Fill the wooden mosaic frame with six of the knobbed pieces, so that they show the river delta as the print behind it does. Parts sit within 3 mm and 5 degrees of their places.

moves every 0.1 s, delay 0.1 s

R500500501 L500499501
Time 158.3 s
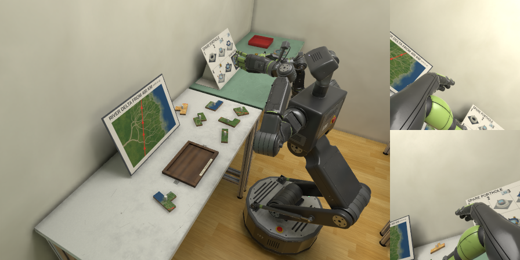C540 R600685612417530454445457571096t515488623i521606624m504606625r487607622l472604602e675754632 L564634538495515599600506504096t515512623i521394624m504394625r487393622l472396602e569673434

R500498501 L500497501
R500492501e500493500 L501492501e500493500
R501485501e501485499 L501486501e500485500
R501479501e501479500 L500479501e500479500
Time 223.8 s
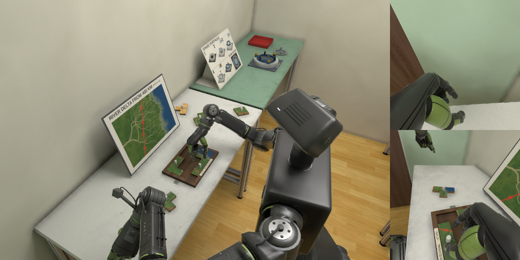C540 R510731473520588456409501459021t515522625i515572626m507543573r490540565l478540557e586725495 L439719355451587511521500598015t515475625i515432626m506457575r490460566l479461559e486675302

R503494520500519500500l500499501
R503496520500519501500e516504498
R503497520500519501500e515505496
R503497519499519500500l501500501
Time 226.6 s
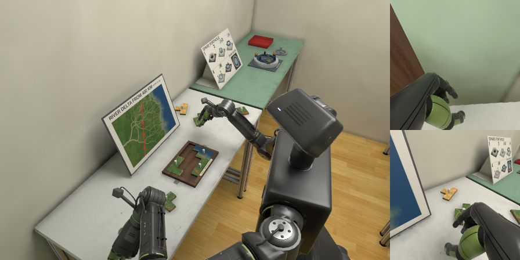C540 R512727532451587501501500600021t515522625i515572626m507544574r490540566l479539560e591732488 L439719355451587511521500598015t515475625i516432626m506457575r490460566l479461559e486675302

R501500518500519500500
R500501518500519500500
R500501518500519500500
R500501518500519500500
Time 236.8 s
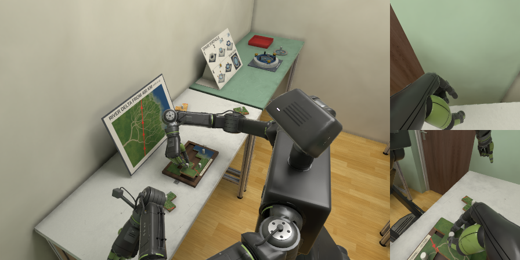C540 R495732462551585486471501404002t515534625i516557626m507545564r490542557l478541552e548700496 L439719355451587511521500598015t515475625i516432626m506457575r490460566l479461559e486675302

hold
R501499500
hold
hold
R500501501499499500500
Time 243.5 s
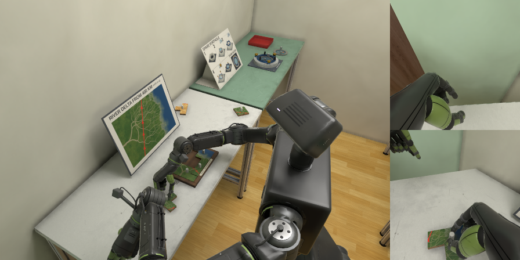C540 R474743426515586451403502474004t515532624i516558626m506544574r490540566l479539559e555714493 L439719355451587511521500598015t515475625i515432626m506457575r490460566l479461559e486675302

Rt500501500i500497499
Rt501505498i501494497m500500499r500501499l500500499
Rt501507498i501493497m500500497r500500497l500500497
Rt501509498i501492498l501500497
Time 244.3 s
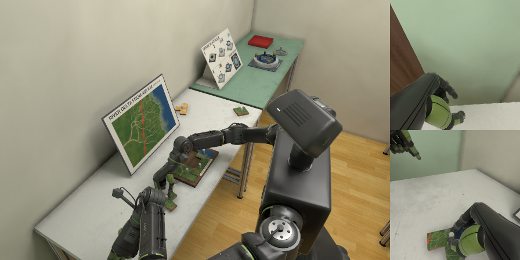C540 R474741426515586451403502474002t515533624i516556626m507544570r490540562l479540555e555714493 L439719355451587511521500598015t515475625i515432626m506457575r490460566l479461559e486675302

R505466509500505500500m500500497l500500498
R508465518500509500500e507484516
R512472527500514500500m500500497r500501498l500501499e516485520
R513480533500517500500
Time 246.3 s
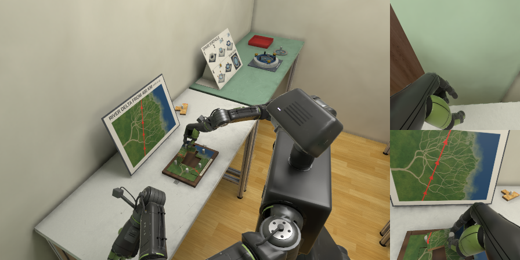C540 R496726490461587469441503581003t515533625i516556626m507545564r490541557l478541552e598696515 L439719355451587511521500598015t515475625i516432626m506457575r490460566l479461559e486675302

R507517519501509499500
R505518512
R503516506500502500500
R502510501
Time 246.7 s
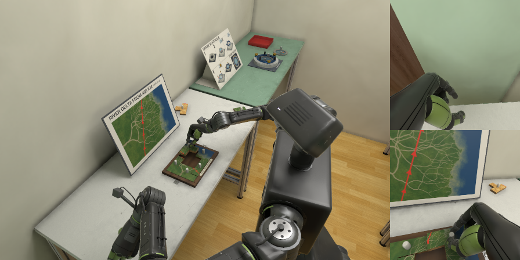C540 R498734498459587474451503587003t515533625i516556626m507545564r490541557l478541552e603695514 L439719355451587511521500598015t515475625i516432626m506457575r490460566l479461559e486675302

hold
R501500499
hold
hold
R500500501501502502500
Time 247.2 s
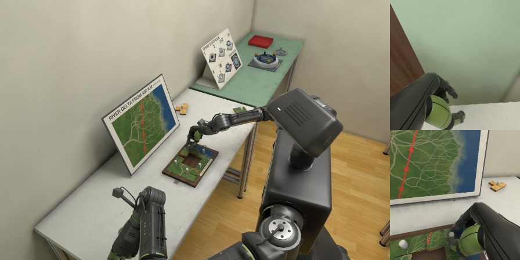C540 R498736498459587474451503587003t515533625i516556626m507545564r490541557l478541552e603696514 L439719355451587511521500598015t515475625i516432626m506457575r490460566l479461559e486675302

R499501502502503503500
R500500501501502502500
R501499500500501501500
hold
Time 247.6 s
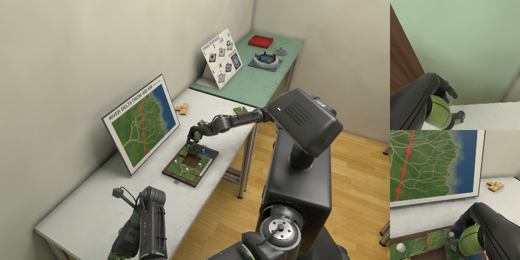C540 R498736499456587477453500589003t515533625i516556626m507545564r490541557l478541552e603697514 L439719355451587511521500598015t515475625i515432626m506457575r490460566l479461559e486675302

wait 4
R500499500
hold
R501499499
R501499499
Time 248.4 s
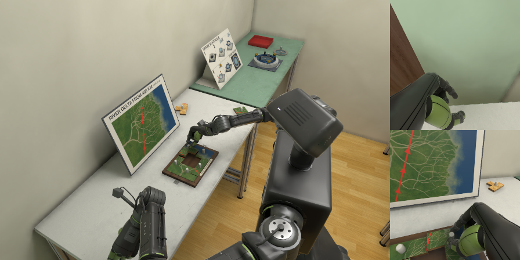C540 R498736499455586477454500589003t515533625i516556626m507545564r490541557l478541552e603697514 L439719355451587511521500598015t515475625i516432626m506457575r490460566l479461559e486675302

hold
R501500499501501500500
R502501498
R502503498
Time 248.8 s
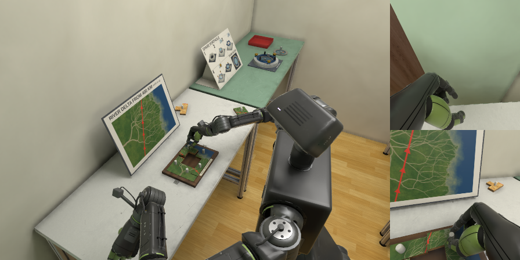C540 R498737499455587478454499589003t515533625i516556626m507545564r490541557l478541552e603697514 L439719355451587511521500598015t515475625i515432626m506457575r490460566l479461559e486675302

R501505499
R501506500
R501505500
R500503501
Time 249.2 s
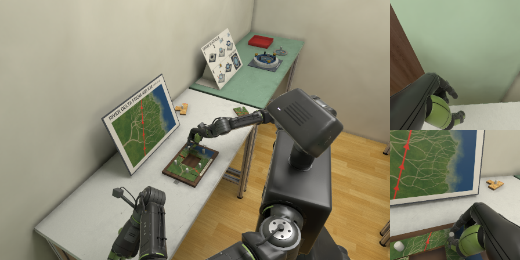C540 R498739499455587478454499589003t515533625i516556626m507545564r490541557l478541552e603698513 L439719355451587511521500598015t515475625i516432626m506457575r490460566l479461559e486675302

R500502502
R500501501
R501501500
hold
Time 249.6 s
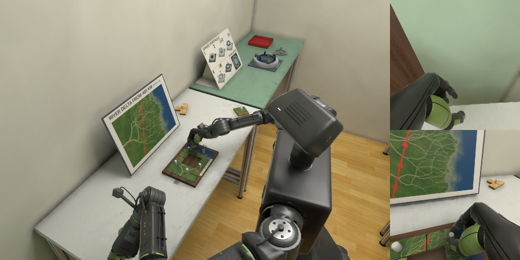C540 R498741499455587478454499589003t515533625i516556626m507545564r490541557l478541552e603699513 L439719355451587511521500598015t515475625i515432626m506457575r490460566l479461559e486675302

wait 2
R501500500t501504499i501496499
Rt499500500i500501500
Rt500498500i500502500
Rt500496500i499504500
R500500499t500491499i499512499m500500502r500500502l500500502
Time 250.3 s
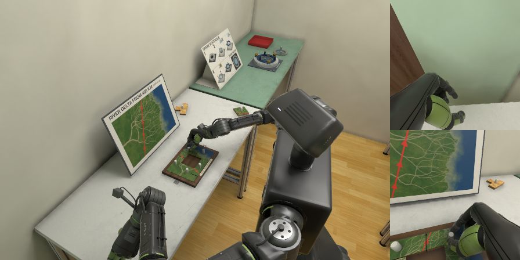C540 R498741499455587478454499589006t515531625i516557626m507545564r490541557l478541552e603699513 L439719355451587511521500598015t515475625i515432626m506457575r490460566l479461559e486675302

Ri499510499m500498504r500498503l501498503
Rt500498500m500499503r500499506l501498503
Rt500502500i500501500m500498505l500499502e501507497
Rm500498504r500500504l500500502e502519491
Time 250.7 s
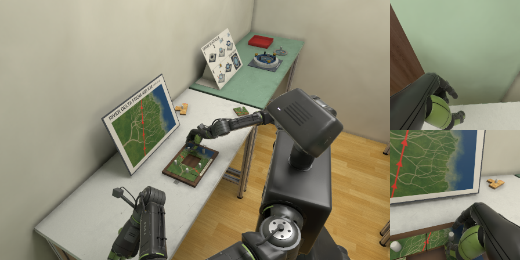C540 R498741499455587478454499589017t515524624i515568625m507543567r490540562l479539555e603699513 L439719355451587511521500598015t515475625i515432626m506457575r490460566l479461559e486675302

Rm500499504l500500502e503527487
R501498500r500500502e502531483
Rm500501502r500500502l500500502e500533480
Re499533478
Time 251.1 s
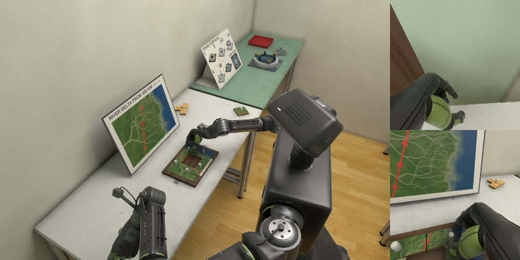C540 R498741499456587477454500589013t515526624i515567625m507542572r490540565l478539557e604709508 L439719355451587511521500598015t515475625i515432626m506457575r490460566l479461559e486675302

R500499500501501501500l500500502e497534475
Rm499501502e494533472
Rl501500501e492533470
R501498500e489531468
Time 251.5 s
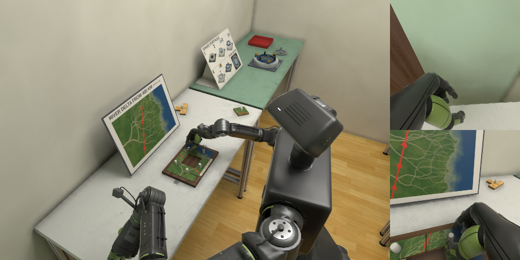C540 R498741499455586478454499589014t515526624i515567625m506543573r490540566l478539559e603723497 L439719355451587511521500598015t515475625i515432626m506457575r490460566l479461559e486675302

Re487529466
R501499500e488522471
Re493511485
hold
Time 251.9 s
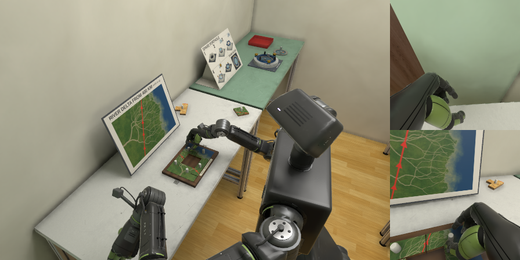C540 R498741499455586477454500589014t515526624i515567625m506543574r490540566l479539559e599735484 L439719355451587511521500598015t515475625i515432626m506457575r490460566l479461559e486675302

hold
R501490500t500496500i500504500
R503480502
R510474510
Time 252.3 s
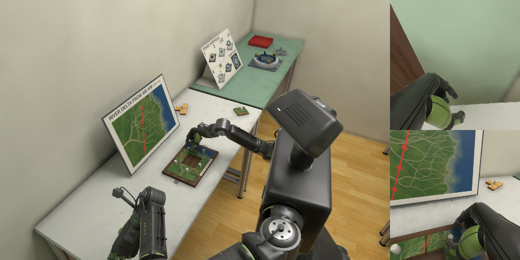C540 R498739499455587478454499589016t515525624i516569625m506543574r490540566l479539559e598736484 L439719355451587511521500598015t515475625i516432626m506457575r490460566l479461559e486675302

R518474520500499500500
R527479531500497499500
R534485538500497499500
R537491541500497500500
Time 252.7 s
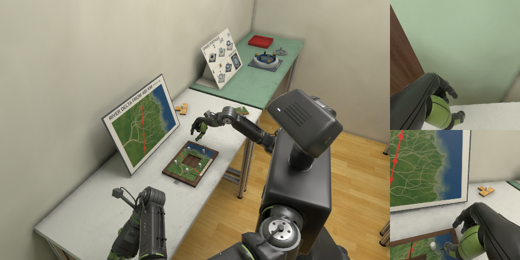C540 R507729509456587476452500588020t515523624i516571625m506543574r490540566l479539559e601731490 L439719355451587511521500598015t515475625i515432626m506457575r490460566l479461559e486675302

R537495541500497500500
R536496541500497500500
R536496541500497499500
R536497542500498499500
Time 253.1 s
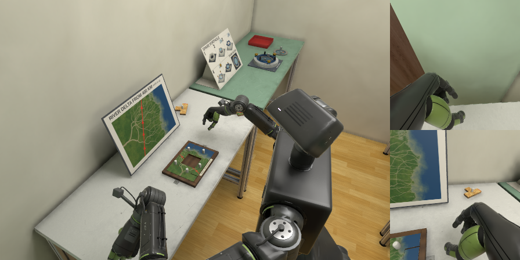C540 R522727527457587474448500585020t515523624i516571625m506543574r490540566l479539559e614725492 L439719355451587511521500598015t515475625i516432626m506457575r490460566l479461559e486675302

R537498542500498500500
R537499541500497500500
R536500540500497499500
R536500541501497499500
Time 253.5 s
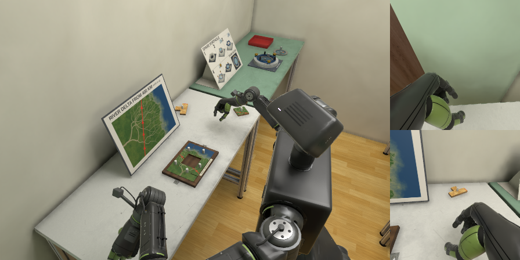C540 R538726545459586471444501583020t515523624i516571625m506543574r490540566l479539559e621721494 L439719355451587511521500598015t515475625i516432626m506457575r490460566l479461559e486675302

R537501541501498499500
R537502541500498499500
R536503540500497499500
R536504540500497499500
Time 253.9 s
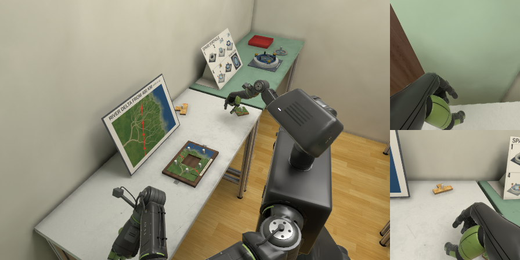C540 R553727562461586469440502580020t515523624i516571625m506543574r490540566l479539559e622716498 L439719355451587511521500598015t515475625i515432626m506457575r490460566l479461559e486675302

R536505540500497499500
R534508538501498499500
R531512534501498499500
R524517526
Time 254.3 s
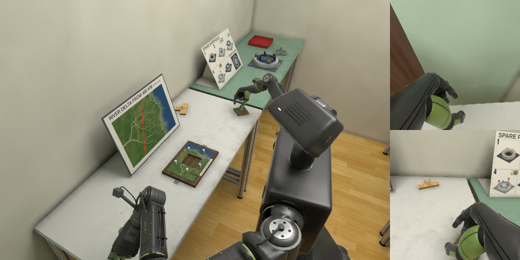C540 R568730579462586467437502577020t515523624i516571625m506543574r490540566l479539559e620706506 L439719355451587511521500598015t515475625i516432626m506457575r490460566l479461559e486675302

R517520518
R509519509
R504515502
R501508499
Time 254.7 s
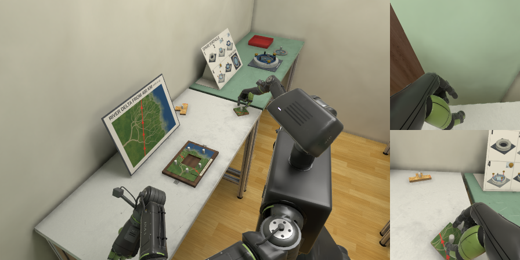C540 R574738586462586466436502577020t515523624i516571625m506543574r490540566l479539559e615699511 L439719355451587511521500598015t515475625i516432626m506457575r490460566l479461559e486675302

hold
hold
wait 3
R501498498
hold
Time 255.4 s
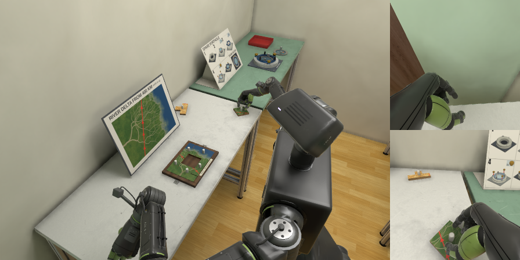C540 R574740586463587467436502577020t515523624i516571625m506543574r490540566l479539559e615700510 L439719355451587511521500598015t515475625i516432626m506457575r490460566l479461559e486675302

hold
R500498498
hold
Rt500505500i500495500
R501501498
R501503498t500505500
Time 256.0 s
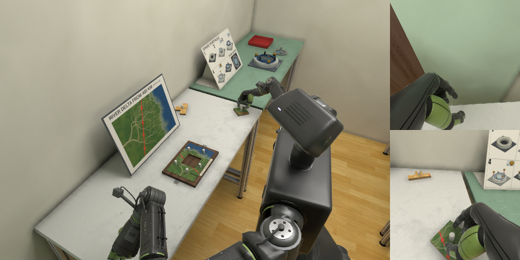C540 R574740586463587467436502577019t515523624i516570625m506543574r490540566l479539559e615700510 L439719355451587511521500598015t515475625i515432626m506457575r490460566l479461559e486675302

Rt500504500i500495500
R500499498t500504500i500495500
Rt500504500i500495500
Rt500504500i500494500
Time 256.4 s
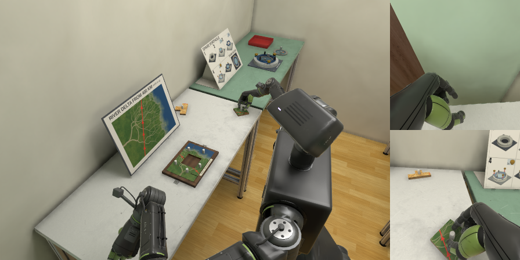C540 R574741586463587467436502577010t515529624i516564626m506543574r490540566l479539559e615701510 L439719355451587511521500598015t515475625i516432626m506457575r490460566l479461559e486675302

Rt499504500i500495500
Rt499504500i500494500
Rt499504500
Rt500502499i500496498
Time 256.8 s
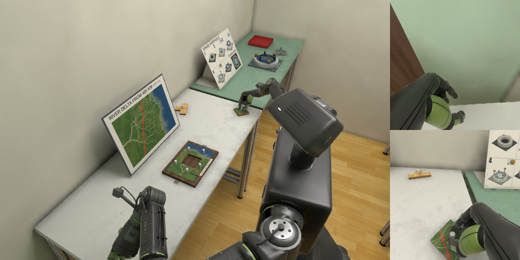C540 R574741585463587467436502577003t515533624i516559626m506543574r490540566l479539559e615701510 L439719355451587511521500598015t515475625i515432626m506457575r490460566l479461559e486675302

Rt501506498i501492497m500500497r500500497l500500498
Rt501507498
Rt501508498i501492498r500500497l501500497
Ri501493498m500500497r500500497
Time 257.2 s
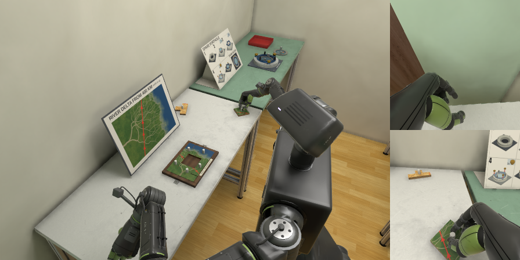C540 R574741585463587467436502577002t515533624i516557625m506544572r490540564l479540558e615701510 L439719355451587511521500598015t515475625i516432626m506457575r490460566l479461559e486675302

R501496499m500500497r500500497l501500498
R501488499m500500497r500500497l500500498
R499478497m500500497r500500497l500500498
R494470489500502500500
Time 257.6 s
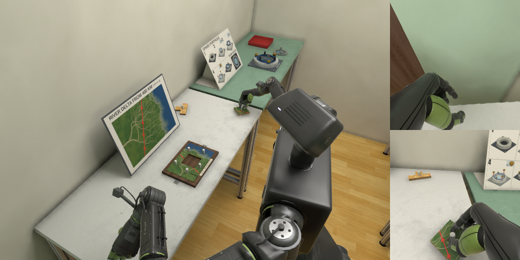C540 R574738586463587467436502577002t515533624i516557626m506544569r490540561l479540555e615700510 L439719355451587511521500598015t515475625i516432626m506457575r490460566l479461559e486675302

R488467480500504500500m500500497r500501498l500501498
R482473469500506500500
R478481462500508501500
R474487457500509501500t501508498m500501498r500501499l500501499
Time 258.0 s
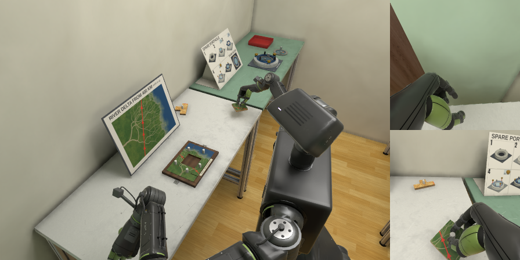C540 R567727574461587471444502583002t515534624i516557626m506544566r490540558l479541553e623709502 L439719355451587511521500598015t515475625i516432626m506457575r490460566l479461559e486675302

R470490454500510501500
R469492453499510501500e508520479
R468493452499510501500r500502499
R469495452499510501500
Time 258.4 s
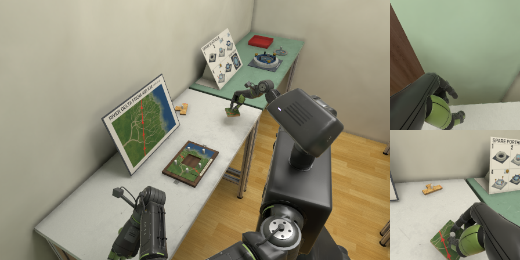C540 R555724558457587477456502590002t515534624i516557626m506545564r490541558l478541552e626717495 L439719355451587511521500598015t515475625i516432626m506457575r490460566l479461559e486675302

R469496451499510501500
R469496451500510500500
R468496452500510500500
R468497452499510500500
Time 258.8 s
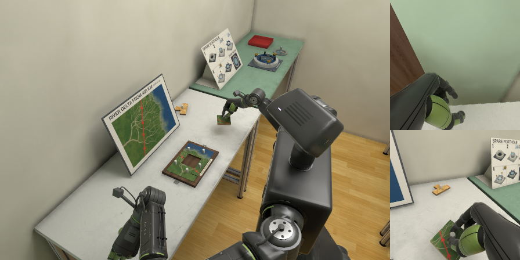C540 R542723538454588485471501596002t515534624i516557626m506545564r490543557l478541552e626723489 L439719355451587511521500598015t515475625i516432626m506457575r490460566l479461559e486675303

R469499452499510500500
R469500452499510500500
R469500452499510501500
R469500453499510500500e460504510
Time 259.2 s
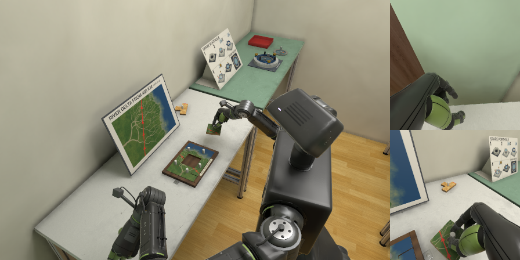C540 R528724518453588492486502599002t515534624i516557626m506545564r490543557l478541552e617726490 L439719355451587511521500598015t515475625i516432626m506457575r490460566l479461559e486675303

R470502453499510500500
R476501462500508500500
R484501474499505500500
R489501482499503500500e477503497
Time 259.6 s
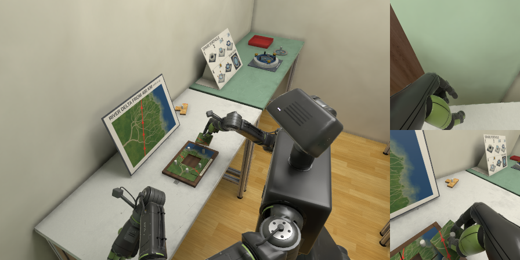C540 R516724502452588499500501600002t515534624i516557626m506545564r490543557l478541552e599729492 L438719355451587511521500598015t515475625i515432626m506457575r490460566l479461559e486675303

R489500483499502500500e483489512
R488500481499502500500e486468532
R490501482499502500500e487447545
R492503484499503499500e482441542
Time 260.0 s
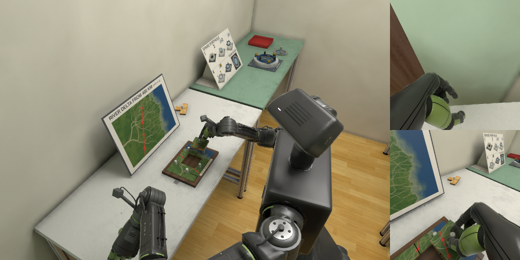C540 R511725494452587501504501600002t515534624i516557626m506545564r490543557l478541552e591723498 L439719355451587511521500598015t515475625i515432626m506457575r490460566l479461559e486675302

R492505484499504499500e475445531
R491506482498504499500e470451520
R491505482498504499500e467456512
R490506483499504499500e466465504
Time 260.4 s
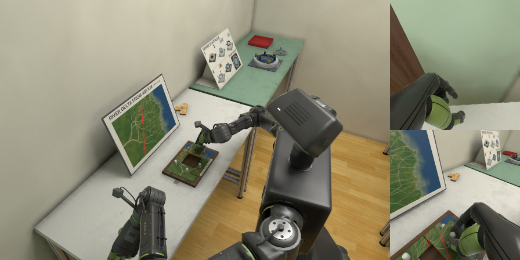C540 R506727486452588504512502599002t515534624i516557626m506545564r490543557l478541552e577696512 L439719355451587511521500598015t515475625i515432626m506457575r490460566l479461559e486675302

R489512482500503499500e468482497
R490516483e475495493
R494516489499501500500e486502494
R499511495
